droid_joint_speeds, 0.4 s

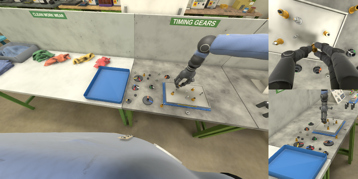R joints 102 36 -114 108 -71 5 50, 719 -175 93, -2 2 -100, -35 94 3, 4, tips 0 -14 176, 15 13 178, -15 13 178. Torso joints 709. Base. Camera 126 20 706, 55 21 -81, 35 -93 -1

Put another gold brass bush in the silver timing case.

[-0.07, -0.01, -0.02, -0.03, 0.03, -0.07, -0.01, 1.00, 0.000, 0.000, 0.000, 0.000, 0.000, 0.000, 0.000, 0.000, 0.000, 0.000, 0.000, 0.000, 0.000]
